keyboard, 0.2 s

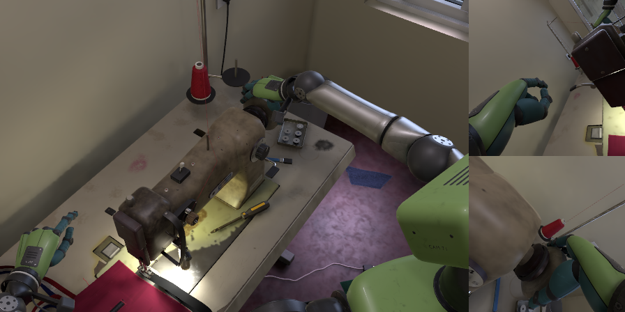R 81 949 986, -4 96 26, -80 -18 57, 96, tips 14 -12 123, 22 107 124, 3 109 124, -12 103 121, -28 101 104. L -362 946 567, 8 79 61, -10 62 -78, 0, tips 33 -78 95, 29 -110 121, 6 -40 64, -10 -37 59, -22 -37 54. Camera 1908, 0 76 65, 100 -1 0

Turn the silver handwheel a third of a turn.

R> d1 i1 j1 x6 middle 1 -1 1
